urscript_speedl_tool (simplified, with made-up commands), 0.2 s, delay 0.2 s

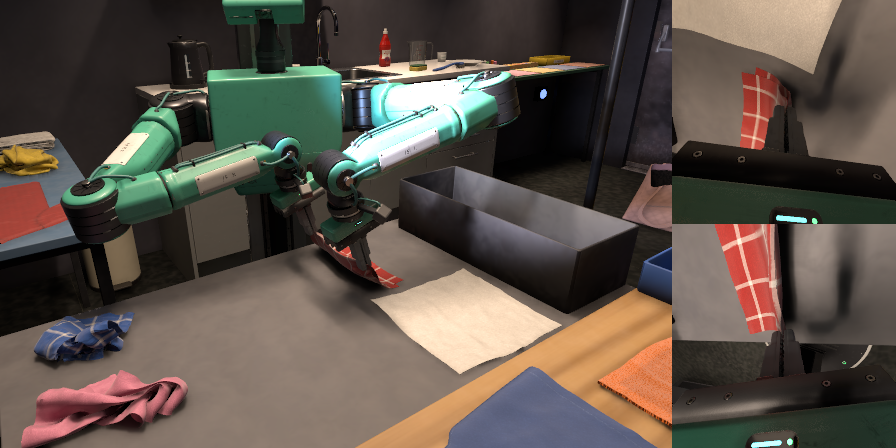R -67 468 1059, 26 95 18, -79 31 -53, 2. L 47 467 885, 25 95 17, -79 30 -53, 2. Base. Camera 534, -1 40 92, 100 2 0

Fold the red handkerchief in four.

right: speedl(in_tool([-0.002, 0.084, 0.018, 0.21, 0.00, 0.04]), a=5)
right: rq_move(243)
left: speedl(in_tool([-0.005, 0.079, 0.018, 0.17, 0.02, 0.03]), a=5)
left: rq_move(255)
set_base([0.000, 0.000, 0.00])
